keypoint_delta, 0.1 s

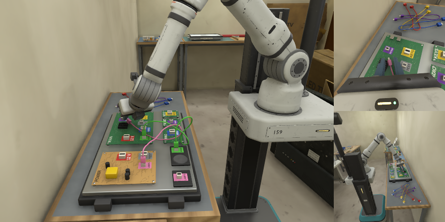R -141 382 817, -37 68 63, 88 2 48, 23. Base. Camera 468, 0 41 91, 100 1 0

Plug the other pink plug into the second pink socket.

R500502501500500500500500500 B500500500
